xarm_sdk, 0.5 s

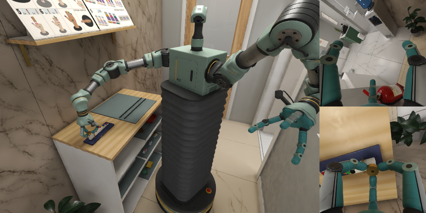R 615 -310 62, 0 0 -100, 96 -30 0, 27, tips 0 -23 132, 18 11 132, -18 11 130. L 250 524 392, 90 -13 -41, -26 -92 -30, 142, tips 0 82 147, 71 -41 147, -71 -41 147. Base. Camera 761 600 732, -53 -68 -51, -78 63 -1
right.set_servo_cartesian([615.1, -309.8, 61.9, 179.9, 0.2, 72.8])
right.set_gripper_position(163)
right.move_thumb(0.0, -22.9, 131.9)
right.move_index(18.3, 10.7, 131.8)
right.move_middle(-17.5, 11.0, 130.2)
left.set_servo_cartesian([249.7, 523.9, 391.7, -144.1, -59.5, -47.9])
left.set_gripper_position(850)
left.move_thumb(0.0, 82.0, 146.6)
left.move_index(71.1, -41.0, 146.5)
left.move_middle(-71.1, -41.0, 146.5)
base.move(0.0, 0.0, 0.0)

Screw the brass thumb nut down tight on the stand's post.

right.set_servo_cartesian([615.7, -309.8, 59.0, 180.0, -0.3, 44.5])
right.set_gripper_position(131)
right.move_thumb(0.0, -17.8, 131.0)
right.move_index(15.5, 9.2, 130.5)
right.move_middle(-14.1, 7.6, 130.5)
base.move(-0.1, -0.1, 0.0)
